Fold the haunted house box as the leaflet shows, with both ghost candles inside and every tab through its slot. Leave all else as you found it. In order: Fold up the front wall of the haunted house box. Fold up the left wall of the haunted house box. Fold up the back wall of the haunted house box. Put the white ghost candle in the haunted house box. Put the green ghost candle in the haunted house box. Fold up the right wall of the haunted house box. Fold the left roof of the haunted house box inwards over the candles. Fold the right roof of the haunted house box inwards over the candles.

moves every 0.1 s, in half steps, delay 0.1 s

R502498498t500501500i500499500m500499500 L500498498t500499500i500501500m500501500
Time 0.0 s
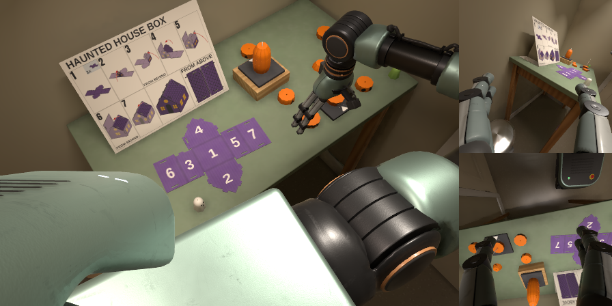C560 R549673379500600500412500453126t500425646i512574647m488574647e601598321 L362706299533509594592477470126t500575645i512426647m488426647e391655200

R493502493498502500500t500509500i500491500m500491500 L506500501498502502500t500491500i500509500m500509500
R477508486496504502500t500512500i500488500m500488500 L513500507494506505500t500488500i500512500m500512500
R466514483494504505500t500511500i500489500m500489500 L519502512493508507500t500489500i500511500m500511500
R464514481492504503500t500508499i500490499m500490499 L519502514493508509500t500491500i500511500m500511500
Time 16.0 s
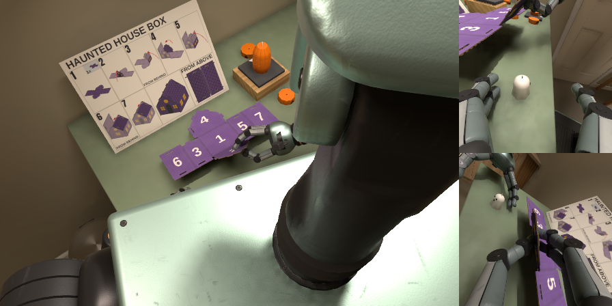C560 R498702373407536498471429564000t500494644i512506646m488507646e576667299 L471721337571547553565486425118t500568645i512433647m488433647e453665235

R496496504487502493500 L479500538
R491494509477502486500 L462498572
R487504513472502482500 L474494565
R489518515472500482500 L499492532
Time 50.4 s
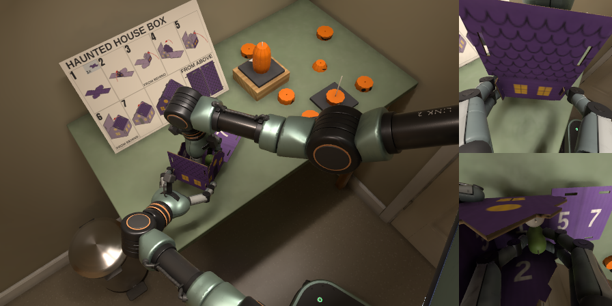C560 R478705365513599500540494592021t500480645i512519646m488519646e544635336 L468704351537551578592494461094t500552646i512442647m488442647e505648256

Rt500501500i500499500m500499500
Rt500499500i500501500m500501500
Rt500498500i500503500m500503500
Rt500497500i500504500m500504500
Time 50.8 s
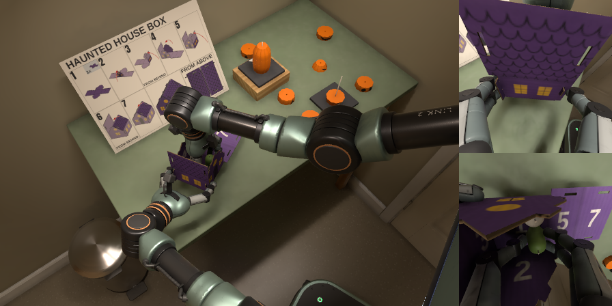C560 R478705365513599500540494592025t500479646i512521647m488521647e544635336 L468704351537551578592494461094t500552646i512442647m488442647e505648256

Rt500493500i500507500m500507500
Rt500488500i500512500m500512500 Li500507501m500520502
Ri500510500m500510500
hold
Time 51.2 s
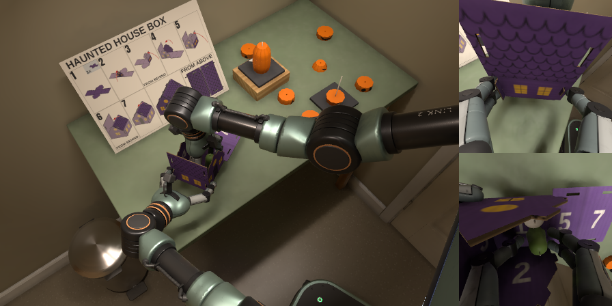C560 R478706365513599500540494592045t500468646i512531647m488531647e544635336 L468704351537551578592494461094t500552647i512442647m488441647e505648256

Ri500502500m500502500
hold
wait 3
R504486498
R504462498
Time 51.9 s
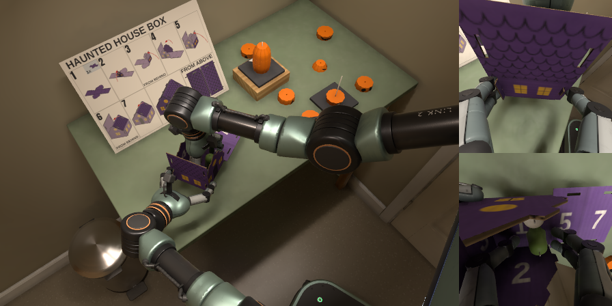C560 R478705365513599500540494592050t500466646i512533647m488533647e544635336 L468704351537551578592494461094t500552647i512442647m488441647e505648256

R509440507
R517428529
R524432546500498502500
R523446550499494506500 L504496496500498500500
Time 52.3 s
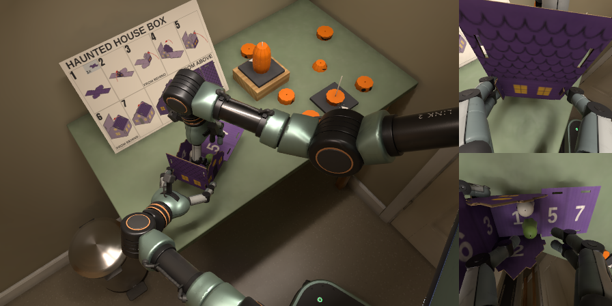C560 R480691371512599501539494592050t500466646i512533647m488533647e546637337 L468704351537551578592494461094t500552647i512442647m488441647e505648256

R520468542495488514500 L503496494
R517486537494482523500 L503498492500498500500
R521502528492476527500 L503496492500496502500
R524510520491474529500 L505498490
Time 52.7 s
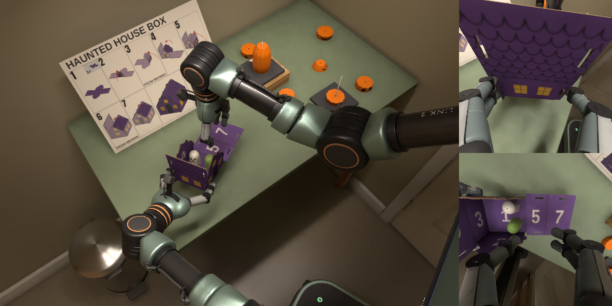C560 R484688379498600497528503596050t500466646i512533647m488533647e553644341 L468703350535552578593494463094t500552647i512442647m488441647e507650255

R531516511491474529500 L505498490500496500500
R538522503493476529500 L503498490
R544526496493476529500 L503500490502496500500
R547530490491476529500 L501498490
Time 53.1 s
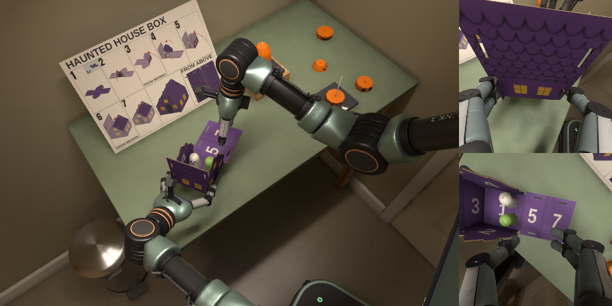C560 R490693380478597490508513599050t500466646i512533647m488533647e569654343 L469704348533551579593494465094t500552647i512442647m488441647e510652253

R549534484491474529500 L503498490500496500500
R549536482493474529500 L503496490
R545538482493474529500 L503498492500496500500
R541538484491476529500 L501498490
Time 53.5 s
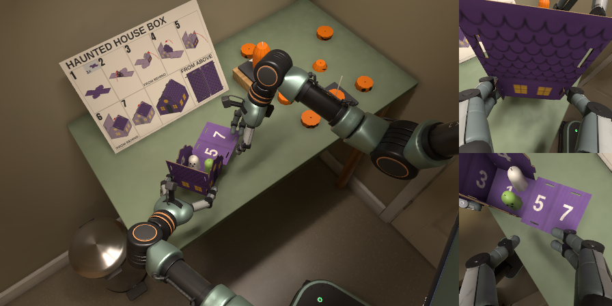C560 R500700376462590479487517598050t500466646i512533647m488533647e587661345 L469704346531552580594494467094t500552647i512442647m488441647e511654251

R537538485491476529500 L503500490500496500500
R531538487493474529500 L503498490
R529538489493474529500 L503498490502498500500
R529536491490476527500 L501498490502496500500
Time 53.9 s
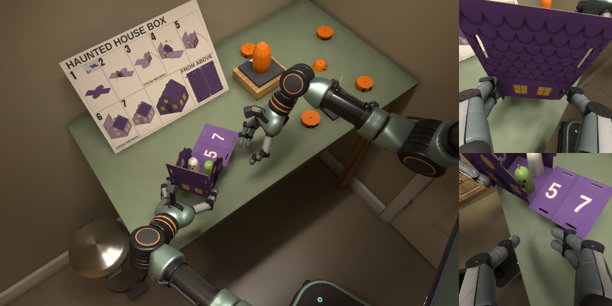C560 R505707374451580467468518593050t500466646i512533647m488533647e598662346 L469704345530552580595494469094t500552647i512442647m488441647e513655250

R531536489491476529500 L501498490
R531534487493476529500 L503498492500496500500
R535536487493474529500 L503498490
R539534484493474529500 L503498490500496500500
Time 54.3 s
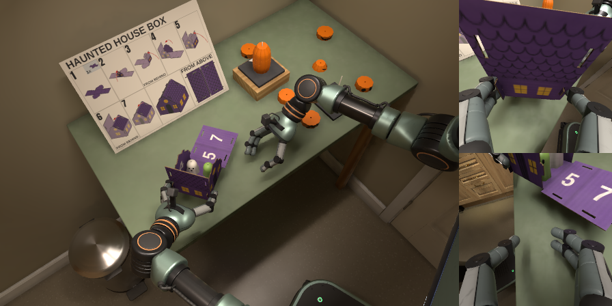C560 R512716371442565451446514583050t500466646i512533647m488533647e606661350 L469704343527552581596494472094t500552647i512442647m488441647e516657248

R533528485494480525500 L501498492
R517514490497490512500
hold
hold
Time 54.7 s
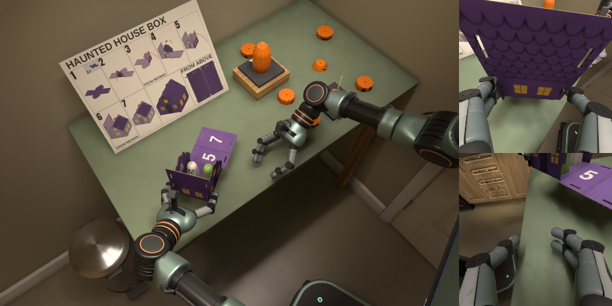C560 R516720369440557444437510577050t500466646i512533647m488533647e607661351 L469704342526552581596494473094t500552647i512442647m488441647e516658247

R500498498500500500500
hold
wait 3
R500498496
R499498494
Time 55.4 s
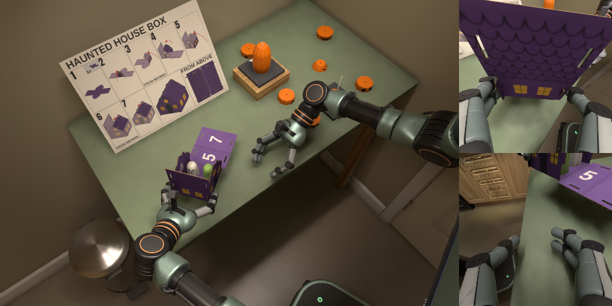C560 R516720369440557444437510577050t500466646i512533647m488533647e607661351 L469704342526552581596494473094t500552647i512442647m488441647e516658247

hold
hold
R502498498
R500498498t500497500i500503500m500503500
R486498501t500489500i500512500m500512500 L502498496502500500500
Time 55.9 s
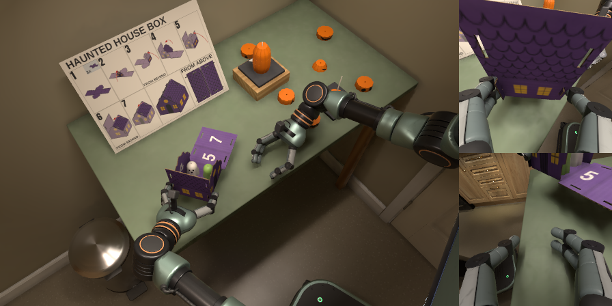C560 R516720369440557444437510577050t500465645i512533647m488533647e607661351 L469704342526552581596494473094t500552647i512442647m488441647e516658247

R468496505t500480500i500520500m500520500 L500500496504500500500
R459494508t500475500i500526500m500526500
R457496508t500472500i500525500m500525500 L498500496504500500500
R457496508i500520499m500520499 L500500496
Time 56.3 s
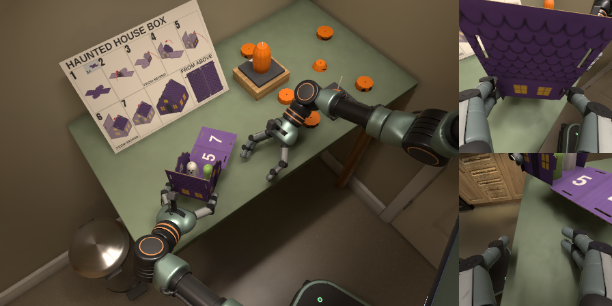C560 R509719371440557444437510577092t500445646i512554648m488554647e601660352 L469705342526550582596494473094t500552647i512442647m488441647e516658247

R459492508i500513499m500513499 L502502496504500500500
R466468501t500495499 L502514496
R473444488 L502532496500500500500
R467460465t500499500 L502550498498500500500
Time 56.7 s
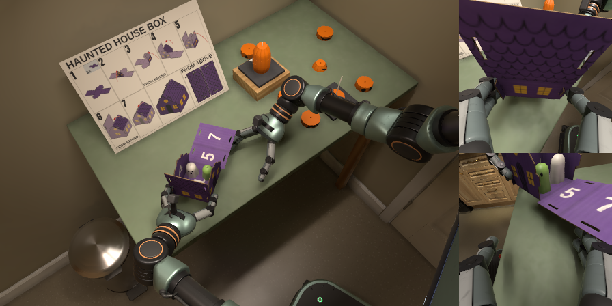C560 R501716372440557444437510577125t500429646i512571647m488571646e592658353 L469707342526549583596494473094t500552647i512441647m488441647e515658246

R455494442 L502564498
R450528436 L502562496498500500500t500483500m500522501
R453540442500498500500 L500552496496500500500
R470528454 L500528498
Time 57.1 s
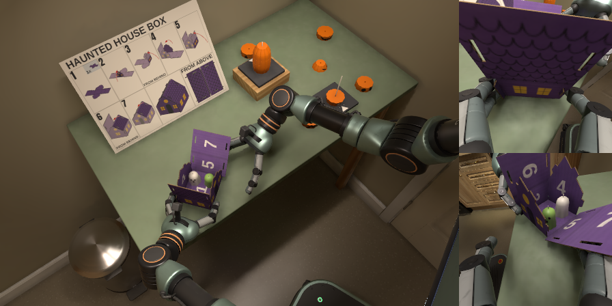C560 R491717360440557443437510577126t500428646i512572646m488571646e586660346 L469721342526550582596494473093t500551647i512441647m488441647e508654250

R485512467 L502510500
R496500474
R498500476i500499501 L506498497
R499500484i500498501
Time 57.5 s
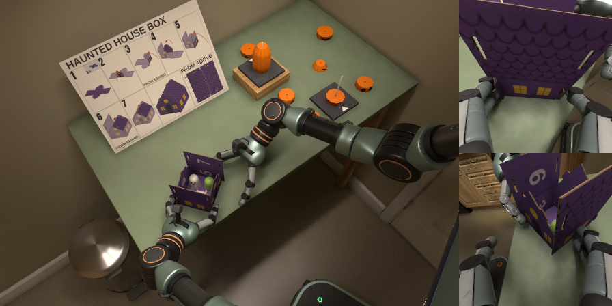C560 R488719355440557443437510577126t500428646i512573646m488571646e584660343 L469723342526551582596494473093t500551647i512441647m488441647e507652250

Ri500496502
R497498494i500494502
Ri500493502 L504498500500502500500
Ri500492502
Ri500492503
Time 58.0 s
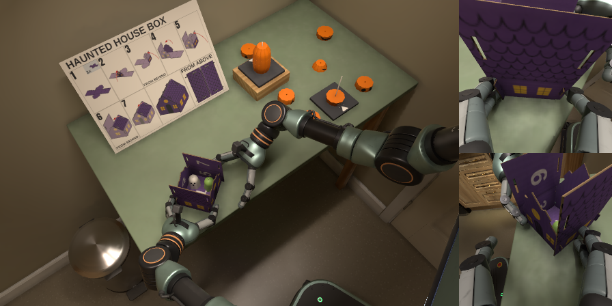C560 R488719354440557444437510577126t500428646i512575645m488571646e585661342 L468723341526551582596495473093t500551647i512441647m488441647e507653250

R498496496i500491503
R485470515502496502500
R469436535507496505500i500491503
R453414538511494509500i500494502 L506498501
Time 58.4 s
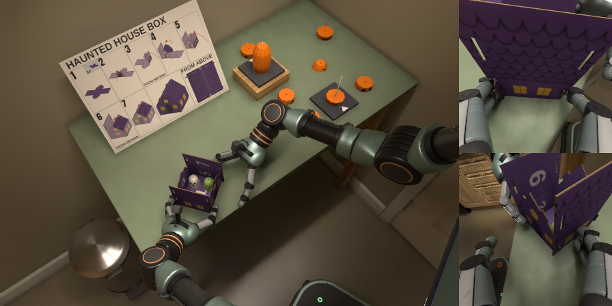C560 R486715356440557444437508577125t500428646i512569647m488571646e582660344 L468723341526551582596495473093t500551647i512441647m488441647e507652250

R452412526511494509500i500500501
R467440511507496505500i500504499
R488474501i500505498
hold
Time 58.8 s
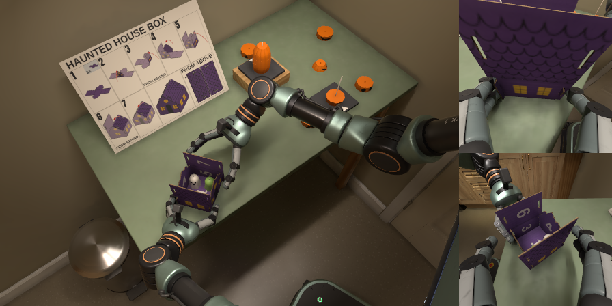C560 R478702361439558446434501575124t500428646i512568648m488571646e578657346 L469723342526551582596495473093t500551647i512441647m488441647e507653250

R502498500
hold
R502498500502500500500i500501500
R495484509512496495500
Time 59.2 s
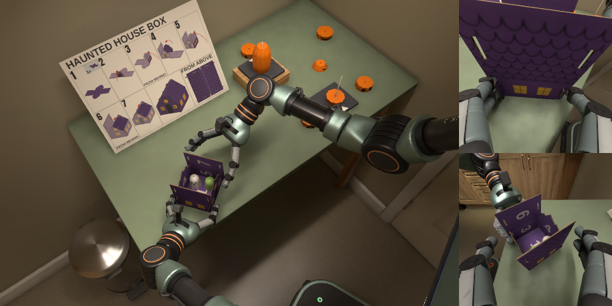C560 R478701361439557446434501575126t500428646i512570646m488571646e578657346 L469723342526551582596495473093t500551647i512441647m488441647e507653250

R485472517523492488500
R473474512531490483500
R468488499531488483500
R475514486519492490500
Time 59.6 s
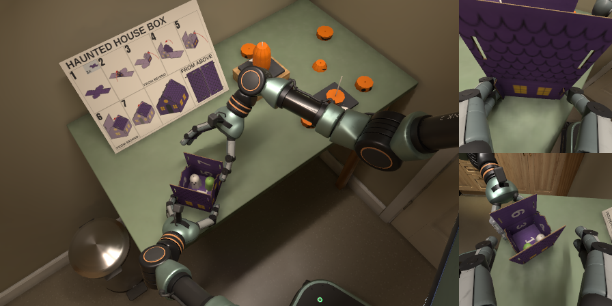C560 R474698364447571453430495571126t500428646i512571646m488571646e569653346 L469723342526551582596495473093t500551647i512441647m488441647e507653250

R484538481
R493536487502500500500
R496514496502500500500
hold
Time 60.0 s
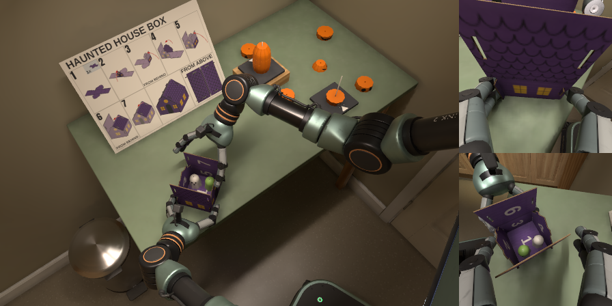C560 R471704362451575456428493569126t500426645i512571647m488571646e566652344 L469723342526551582596495473093t500551647i512441647m488441647e507653250

hold
R498498498t500503501
hold
R498498500
